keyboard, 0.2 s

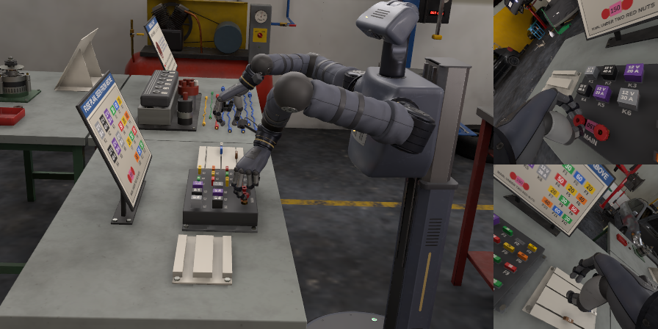R -36 570 1943, 0 100 0, -100 0 -4, 23, tips 14 28 124, 24 66 125, 6 65 125, -10 40 66, -22 39 60. L 27 670 1571, 1 100 0, 61 -1 79, 17, tips 16 -31 124, 24 -63 125, 6 -63 125, -10 -43 56, -22 -42 51. Base. Camera 1554, 2 35 94, 100 -5 0

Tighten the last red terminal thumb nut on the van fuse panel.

R> x1 L> e22 x15 thumb 0 -2 -1 index 0 2 0 middle 0 1 -1
